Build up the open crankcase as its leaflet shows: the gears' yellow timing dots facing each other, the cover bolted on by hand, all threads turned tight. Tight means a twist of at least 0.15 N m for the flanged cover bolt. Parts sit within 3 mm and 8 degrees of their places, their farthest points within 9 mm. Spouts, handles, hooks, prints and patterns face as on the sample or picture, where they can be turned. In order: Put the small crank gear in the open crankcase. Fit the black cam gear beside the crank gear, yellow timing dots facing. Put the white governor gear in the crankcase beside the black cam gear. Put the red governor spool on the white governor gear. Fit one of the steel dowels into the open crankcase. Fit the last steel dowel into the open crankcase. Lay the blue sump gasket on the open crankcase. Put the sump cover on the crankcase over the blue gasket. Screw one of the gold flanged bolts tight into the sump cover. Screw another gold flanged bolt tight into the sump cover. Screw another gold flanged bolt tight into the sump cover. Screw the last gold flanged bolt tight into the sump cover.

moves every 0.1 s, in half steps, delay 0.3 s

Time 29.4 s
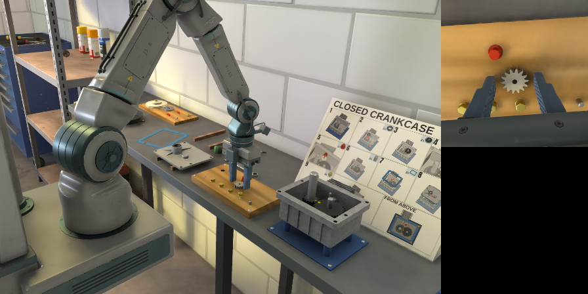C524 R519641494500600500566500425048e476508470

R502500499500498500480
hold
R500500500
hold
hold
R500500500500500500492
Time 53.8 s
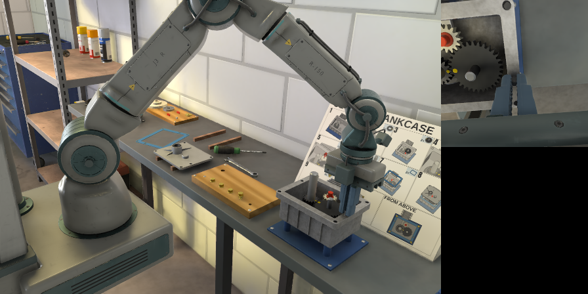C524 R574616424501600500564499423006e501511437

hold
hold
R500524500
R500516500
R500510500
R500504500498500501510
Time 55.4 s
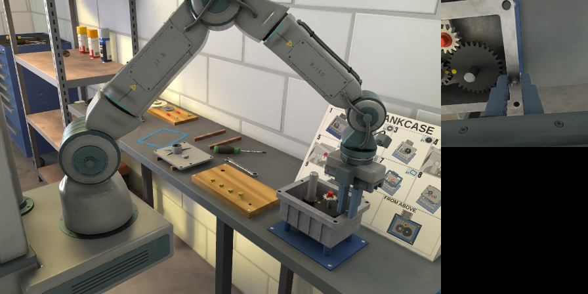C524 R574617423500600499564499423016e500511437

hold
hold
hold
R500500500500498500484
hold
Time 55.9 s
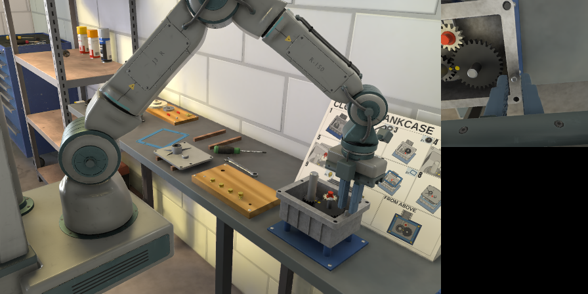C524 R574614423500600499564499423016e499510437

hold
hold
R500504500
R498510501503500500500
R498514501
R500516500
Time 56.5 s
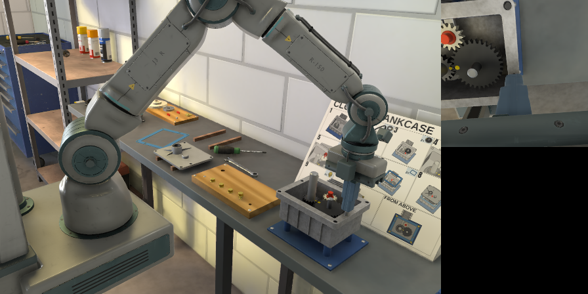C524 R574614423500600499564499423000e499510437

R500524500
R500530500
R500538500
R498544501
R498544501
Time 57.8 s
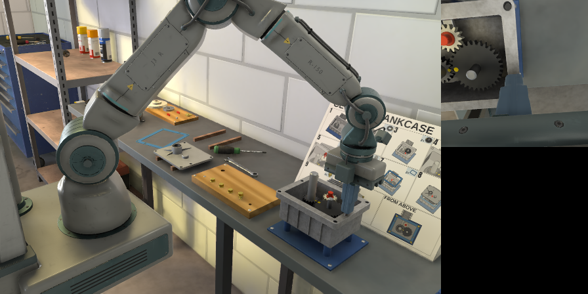C524 R574615424501600500564499423000e500510436

R498500501
R498490501
R500478500
R500470497
R499472498
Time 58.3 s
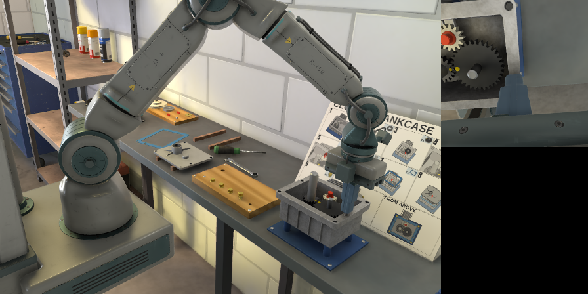C524 R573615424500600500564500424000e499510436

R500484500
hold
hold
hold
R498488501500504500510
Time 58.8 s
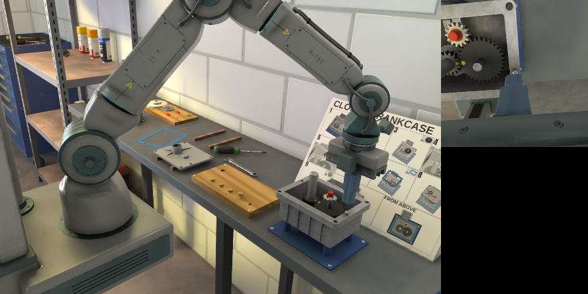C524 R573609424500600500564500423000e497508436

R495474504500506500508
R481456518500510500500
R467448535499512498500
R446460557499516498500
R432480572500518500500
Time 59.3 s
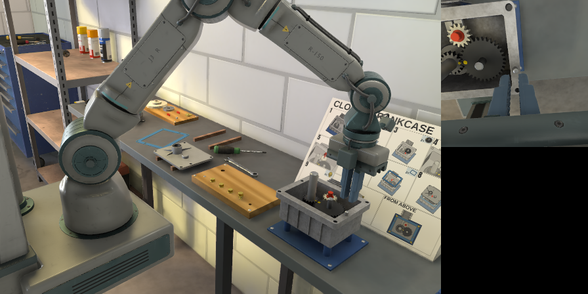C524 R573606424500600500562500421006e494505436

R425500578500520500500e438470528
R425512578500520500500e442476527
R425522578500520500500
R426528577500520500500
R426532577500520500500
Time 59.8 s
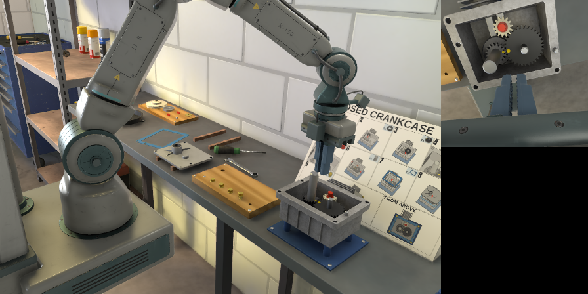C524 R557599441501600500549499413006e478497442

R426534577500518500500
R428538576500518500500
R429540574500520500500
R431542573500520500500
R431544573500520500500
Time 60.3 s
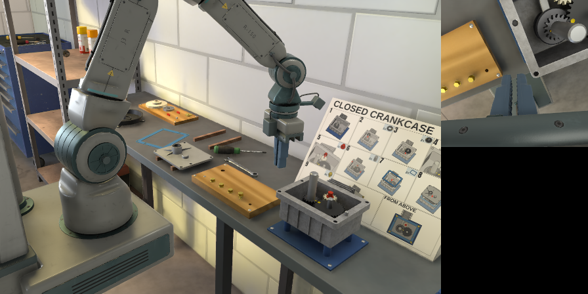C524 R537607462502600499532499405006e468494448

R431546573500520500500
R432546572500520500500
R431548570500520500500
R432550569499518498500
R432554569499518498500
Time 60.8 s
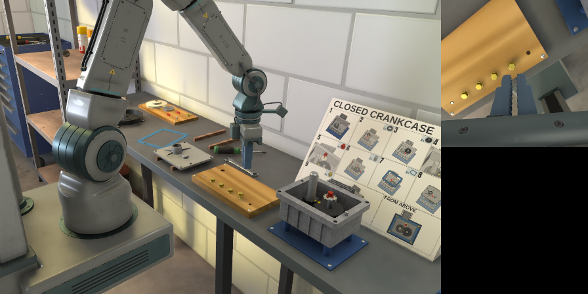C524 R518619481502600499514498401006e463496458

R435554569500520500500
R443552560500518500500
R454548548502514499500
R472538529502510499500
R487528513
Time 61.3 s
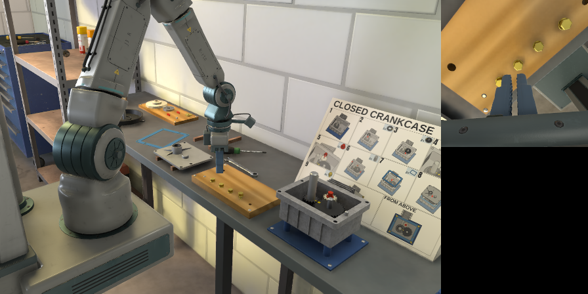C524 R500633499502600497496497400006e457503473

hold
R500510500
hold
hold
R498510501489500493500
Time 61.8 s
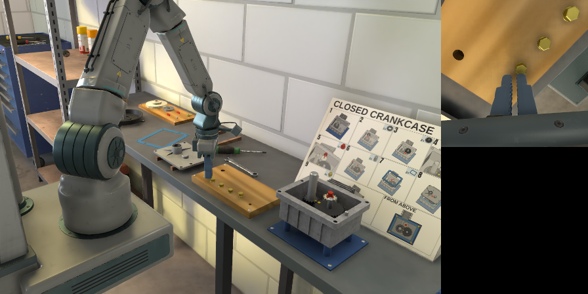C524 R495639505503600497490498401006e456506478

R498508501480500485500e434526549
R497506503473500480500e419534556
R500502500475500479500
R502498499475500479500
R500496500475498479500
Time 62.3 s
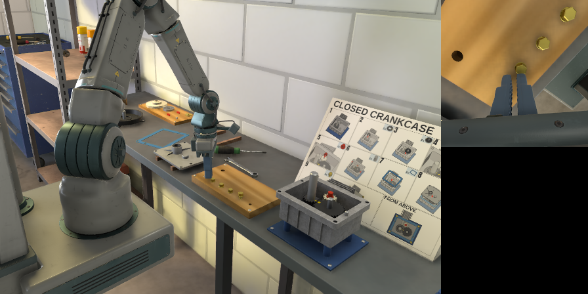C524 R495640505511599488489489401006e445510486

R500496503475498479500
R498496501474500478500
R498496501474500478500
R498496501474500478500
R500496503475500479500
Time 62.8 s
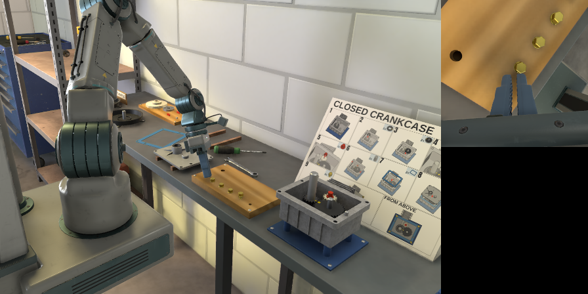C524 R495639505529590466486469406006e427522496

R500498503476500481500
R498502501484500487500
R500504500
R502504499
R500504500
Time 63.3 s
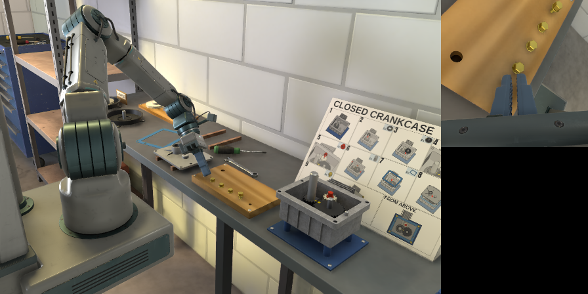C524 R494639506544573448478452415006e414536503

hold
hold
R500506500
hold
hold
R500508500
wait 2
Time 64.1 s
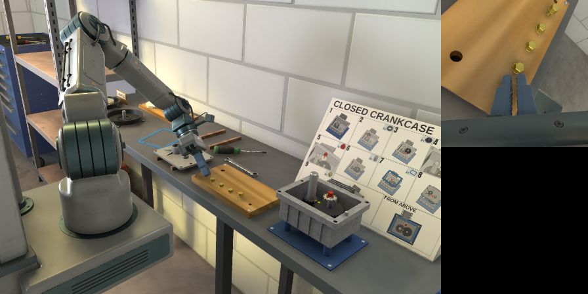C524 R494639506545571447477451416006e414537503

hold
R500510500
hold
hold
hold
R500512500
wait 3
R499514498
hold
hold
R500514500
R498514501
R497510503
R495508504
R494508505
R494508508
hold
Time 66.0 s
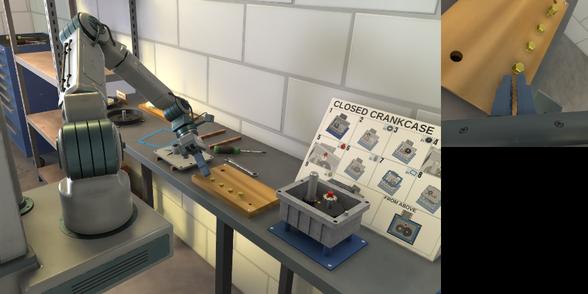C524 R494639506546571446477451416006e413537504

hold
R494508505
R497508503
R498508501
R498510501
R498512501
R500514500
R500516500
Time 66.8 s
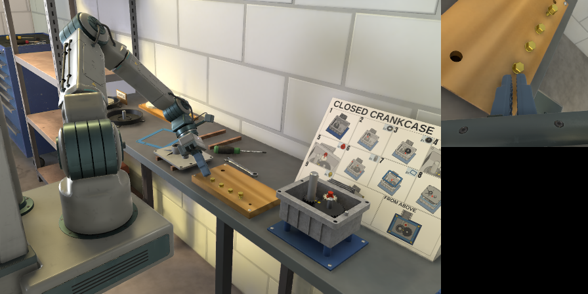C524 R494639506546571446477451416006e413537504

R500518500
R499520498
R498522501
R497522503
R494522505
R494522508
R491522510
R489522512
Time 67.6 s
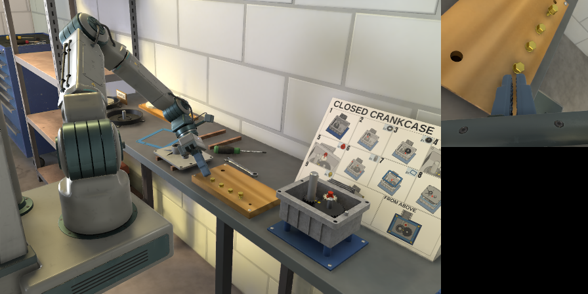C524 R494639506546571446477451416005e413538504

R487522516
hold
hold
R489518512
R491516511
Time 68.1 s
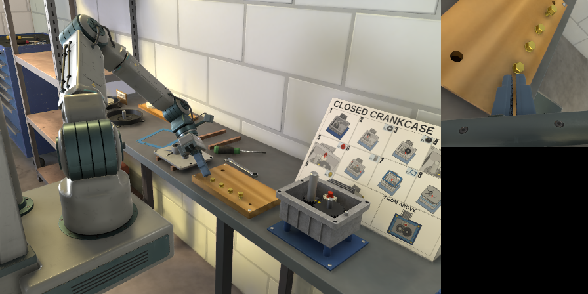C524 R494639506546570445476450417004e413539504

R492514509
R494510508
hold
hold
R494508508
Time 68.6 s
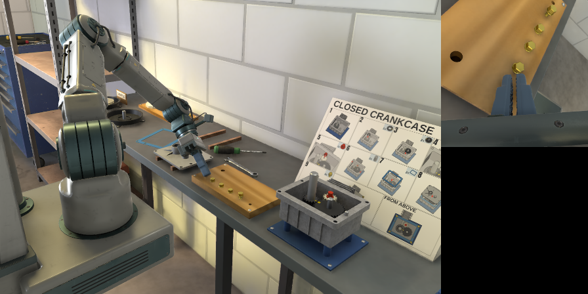C524 R494639506546570445476450417005e413538504

hold
R495508507
R495508504
R497508503
R498510501
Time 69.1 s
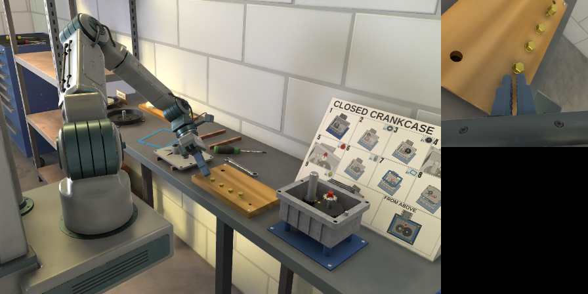C524 R494639506546570446477451416005e413538504

R498512501
R498516501
R498518501
R498522501
R495522504
R494522505
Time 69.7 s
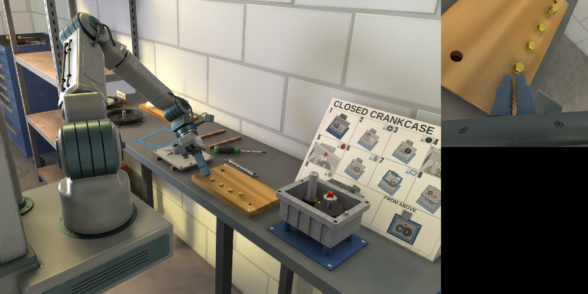C524 R494639506546571446477451416005e413537504

R494522508
R491522510
R489522512
R489522515
R487522516
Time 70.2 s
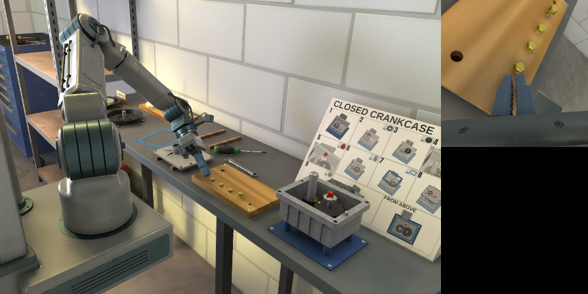C524 R494639506546570446476451416004e413538504

hold
hold
R489518512
R491516510
R492514509
R494510508
